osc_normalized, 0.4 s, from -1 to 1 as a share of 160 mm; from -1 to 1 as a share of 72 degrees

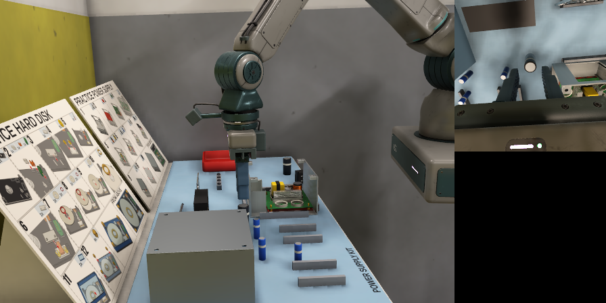R 521 272 91, 0 0 -100, 17 -98 0, 35. Base. Camera 422 1097 369, 15 -96 -24, -99 -14 -3

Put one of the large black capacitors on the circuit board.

[0.000, 0.002, -0.027, 0.000, 0.000, 0.000, 0.37, 0.000, 0.000, 0.000]
